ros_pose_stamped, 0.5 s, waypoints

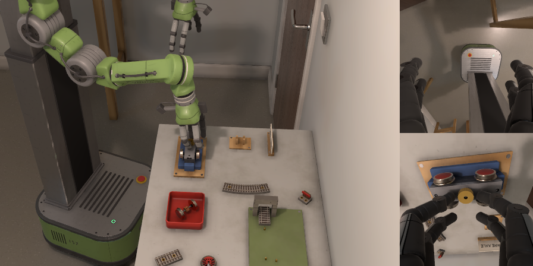R 544 -206 77, 19 5 -98, -25 97 0, 31, tips 18 -24 146, 18 23 147, -18 23 146, -18 -24 146. L 350 169 160, 0 0 -100, 0 -100 0, 126, tips 18 74 147, 18 -74 147, -18 -74 147, -18 74 147. Base. Camera 982 -1266 1148, -28 69 -67, 93 38 1
right_pose: {position: {x: 0.5440, y: -0.2056, z: 0.0766}, orientation: {x: -0.126, y: 0.987, z: 0.011, w: 0.098}}
right_gripper: {position: 0.0311}
right_thumb: {thumb_x: 0.0182, thumb_y: -0.0236, thumb_z: 0.1463}
right_index: {index_x: 0.0184, index_y: 0.0235, index_z: 0.1472}
right_middle: {middle_x: -0.0184, middle_y: 0.0231, middle_z: 0.1464}
right_ring: {ring_x: -0.0184, ring_y: -0.0235, ring_z: 0.1464}
left_pose: {position: {x: 0.3501, y: 0.1690, z: 0.1599}, orientation: {x: 1.000, y: 0.000, z: -0.001, w: 0.000}}
left_gripper: {position: 0.1261}
left_thumb: {thumb_x: 0.0184, thumb_y: 0.0740, thumb_z: 0.1466}
left_index: {index_x: 0.0184, index_y: -0.0741, index_z: 0.1465}
left_middle: {middle_x: -0.0184, middle_y: -0.0741, middle_z: 0.1465}
left_ring: {ring_x: -0.0184, ring_y: 0.0741, ring_z: 0.1465}
base: {forward: 0.0000, left: 0.0000, turn_left: 0.000}

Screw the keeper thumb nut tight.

right_pose: {position: {x: 0.5415, y: -0.1999, z: 0.0760}, orientation: {x: -0.337, y: 0.936, z: 0.033, w: 0.097}}
right_gripper: {position: 0.0312}
right_index: {index_x: 0.0184, index_y: 0.0235, index_z: 0.1462}
right_middle: {middle_x: -0.0184, middle_y: 0.0232, middle_z: 0.1463}
right_ring: {ring_x: -0.0184, ring_y: -0.0230, ring_z: 0.1466}
left_pose: {position: {x: 0.3502, y: 0.1689, z: 0.1599}, orientation: {x: 1.000, y: 0.000, z: 0.000, w: 0.000}}
base: {forward: 0.0001, left: 0.0002, turn_left: 0.000}
